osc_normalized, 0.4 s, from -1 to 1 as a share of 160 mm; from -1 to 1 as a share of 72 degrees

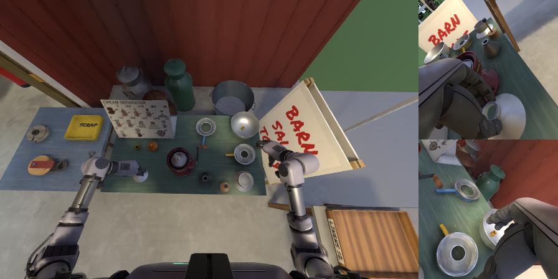R 400 -279 284, 0 0 -100, 87 50 0, 96, tips 15 -12 123, 26 105 124, 5 106 125, -16 106 122, -40 102 103. L 320 402 182, -1 1 -100, -9 100 1, 26, tips 15 -25 124, 22 -66 126, 5 -67 125, -12 -42 57, -28 -40 53. Base. Head 0 69. Camera 216 0 987, 36 0 -93, 0 -100 0

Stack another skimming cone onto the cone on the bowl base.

[0.000, 0.000, 0.000, 0.000, 0.000, 0.000, -1.00, 0.000, 0.000, 0.000, 0.000, 0.000, 0.000, 0.000, 0.000, 0.000, 0.000, 0.000, 0.000, 0.000, 0.000, 0.000, 0.231, -0.447, 0.277, -0.001, 0.002, 0.153, 0.77, 0.000, 0.000, 0.000, 0.000, 0.000, 0.000, 0.000, 0.000, 0.000, 0.000, -0.006, -0.005, -0.001, -0.002, -0.007, 0.000, 0.000, 0.000, 0.000, 0.000]
